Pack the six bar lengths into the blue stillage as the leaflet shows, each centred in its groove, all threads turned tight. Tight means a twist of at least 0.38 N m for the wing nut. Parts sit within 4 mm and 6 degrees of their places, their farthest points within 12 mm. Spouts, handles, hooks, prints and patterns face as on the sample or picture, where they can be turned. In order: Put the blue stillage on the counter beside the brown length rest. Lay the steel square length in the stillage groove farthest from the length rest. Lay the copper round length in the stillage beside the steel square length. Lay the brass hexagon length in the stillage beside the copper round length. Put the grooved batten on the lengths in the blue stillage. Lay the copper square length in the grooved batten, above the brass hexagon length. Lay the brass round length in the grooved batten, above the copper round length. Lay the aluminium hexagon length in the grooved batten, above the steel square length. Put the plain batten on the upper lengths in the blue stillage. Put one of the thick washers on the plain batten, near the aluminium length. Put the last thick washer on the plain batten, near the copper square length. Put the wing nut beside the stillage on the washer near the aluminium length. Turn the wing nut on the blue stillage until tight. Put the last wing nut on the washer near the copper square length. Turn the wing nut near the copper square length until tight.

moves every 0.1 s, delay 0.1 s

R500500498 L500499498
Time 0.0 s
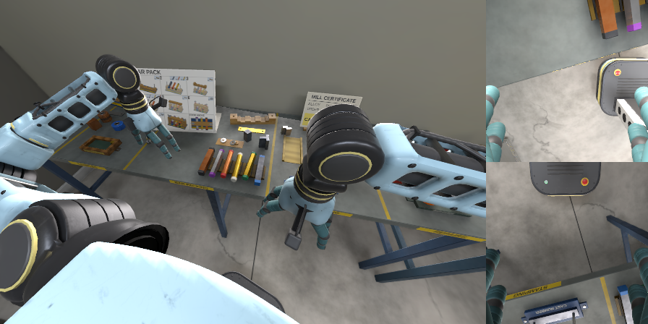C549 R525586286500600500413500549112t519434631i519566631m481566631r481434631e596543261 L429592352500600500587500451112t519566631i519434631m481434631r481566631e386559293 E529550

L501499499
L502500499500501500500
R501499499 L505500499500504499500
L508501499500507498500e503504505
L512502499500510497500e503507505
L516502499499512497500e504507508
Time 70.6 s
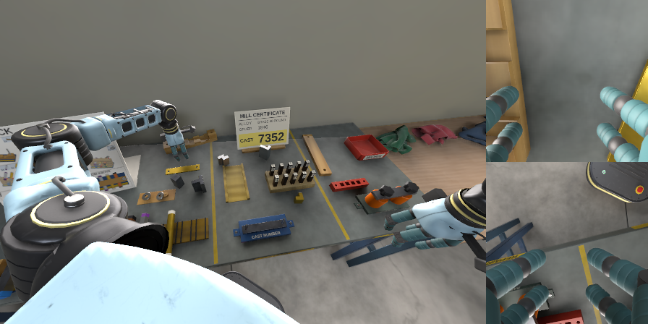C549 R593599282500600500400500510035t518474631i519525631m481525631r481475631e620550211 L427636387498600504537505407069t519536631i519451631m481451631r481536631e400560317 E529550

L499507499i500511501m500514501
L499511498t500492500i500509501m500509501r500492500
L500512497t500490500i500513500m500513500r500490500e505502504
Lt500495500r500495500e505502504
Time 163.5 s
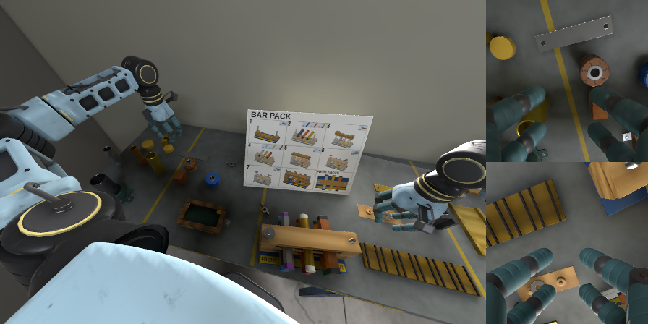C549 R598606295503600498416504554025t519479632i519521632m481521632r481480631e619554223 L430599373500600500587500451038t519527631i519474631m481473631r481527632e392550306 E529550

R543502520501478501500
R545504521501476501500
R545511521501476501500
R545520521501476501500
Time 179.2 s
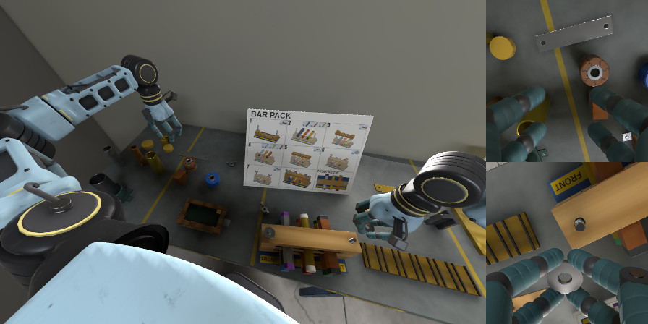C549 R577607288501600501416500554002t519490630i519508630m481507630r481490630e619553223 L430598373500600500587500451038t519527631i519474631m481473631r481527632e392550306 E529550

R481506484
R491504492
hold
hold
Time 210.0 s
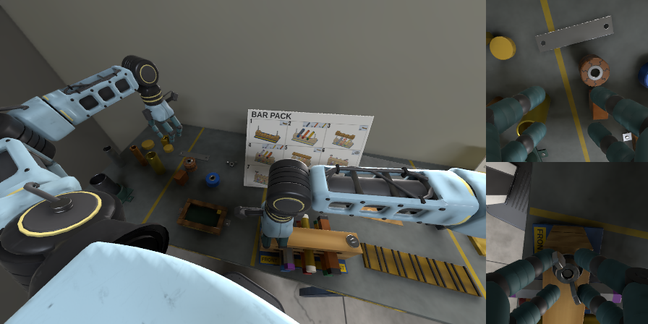C549 R517611288500600500503500600014t518484631i519515631m481517632r481485631e590545266 L430599373500600500587500451038t519527631i519474631m481473631r481527632e393550306 E529550

R501496498500462500500t501507496m500483491
R501491498500470500500t500504497m500486492
R500482497500483500500t500501499m500490494
R500476497t500498501m500494496
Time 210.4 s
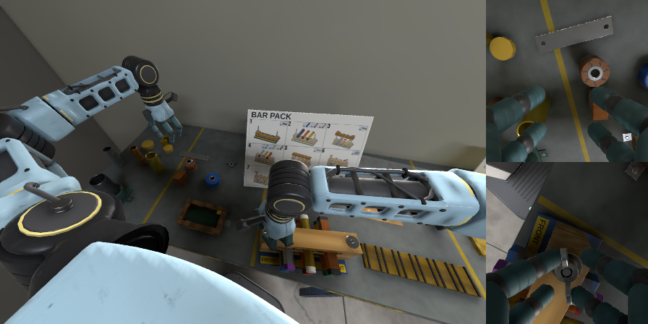C550 R517610288500600500466500594014t519489627i519520631m481509627r481480631e590545266 L430599373500600500587500451038t519527631i519474631m481473631r481527632e393550306 E529550

R500479497t500495502m500497498
Rt499492503m500509504
Rt499493503m500514507
Rm500514506
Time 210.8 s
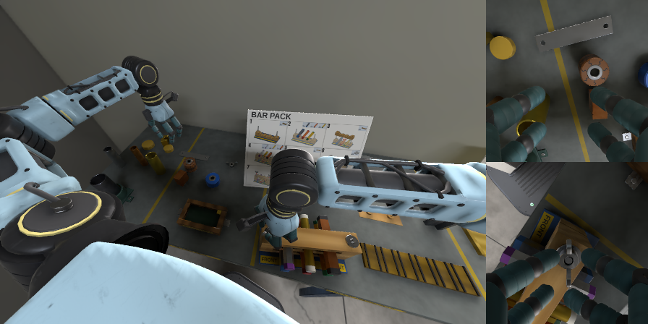C549 R517604288500600500460500592019t519485629i519520631m481506625r481480631e590543266 L430599373500600500587500451038t519527631i519474631m481473631r481527632e393550306 E529550

hold
Rt500499500
R501500499t500505500i500495500m500496501r500505500
R501502499m500496500
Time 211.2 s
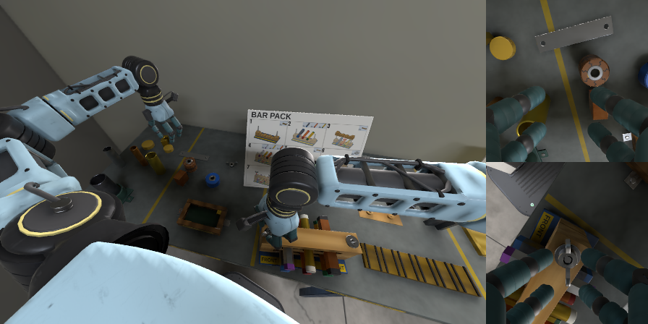C550 R517604288500600500460500592023t518481631i519520631m481519631r481480631e590542266 L430599373500600500587500451038t519527631i519474631m481473631r481527632e393550306 E529550

Rm500495500r500505500
Rt500503499i500495498m500494498r500506498
R500507498t500509497i500487495m500486495r500514495e498500501
R500518498t500501500i500499500m500500501r500501500
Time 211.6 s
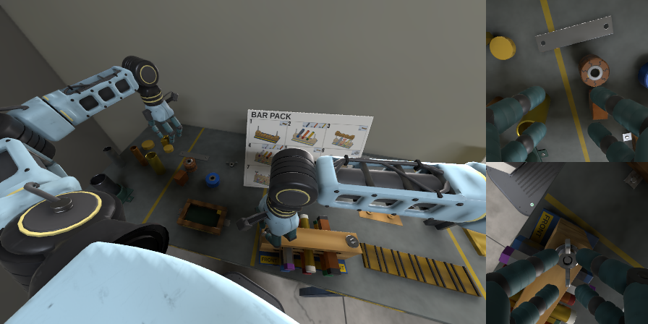C549 R517604288500600500460500592013t518486631i519515631m481514631r481485631e590543266 L430599373500600500587500451038t519527631i519474631m481473631r481527632e393550306 E529550

R500522498500501500500t500498501m500503502
R501517499500504500500
R501508499500511500500i500503502m500504501
R501502499501521500500m500502500
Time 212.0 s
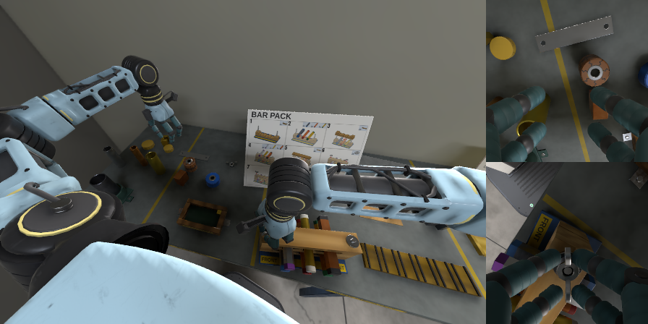C549 R517610288500600500462501592010t518487631i519513630m481512631r481488631e590544266 L430599373500600500587500451038t519527631i519474631m481473631r481527632e393550306 E529550

R500500498501528500500
R500500498500529500500r500499500
R500500498500526501500
R501500499500522501500
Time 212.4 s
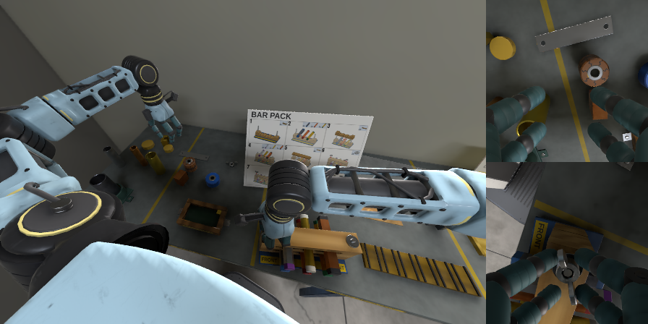C549 R517611288500600500487500599012t518486631i519514632m481515631r481487631e589545266 L430599373500600500587500451038t519527631i519474631m481473631r481527632e393550306 E529550

R501500499500519500500m500497499
R501500499500516500500m500495498
R501500499500512500500t501504499m500493498
R501500499t501506498m500491498e499496500
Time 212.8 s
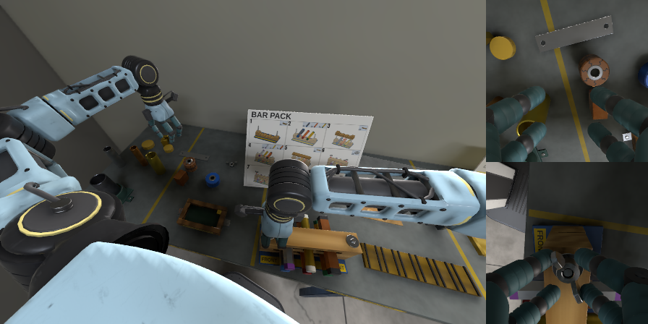C549 R517611288500600500510500599016t518482632i519514632m481520632r481486631e590545266 L430599373500600500587500451038t519527631i519474631m481473631r481527632e393550306 E529550

Ri500494498m500491497r500504499e500497500
Rt501510497i500489496m500485495r500509497
Rt501514495i500484493m500480492r500514494
Rm500479492r500512495
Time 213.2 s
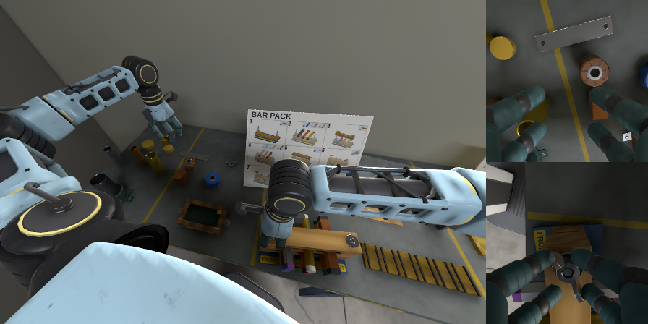C549 R517611288500600500515500599012t518481632i519510630m481521632r481489630e590544266 L430599373500600500587500451038t519527631i519474631m481473631r481527632e393550306 E529550

Rt501512495i500494497m500481493r500506497
Rt501511496i500501500m500483494r500501500
Rt501506498i500501500m500491497r500498500
Rt500500501i500499500m500501500
Rt500498500i500502500m500502500r500497501
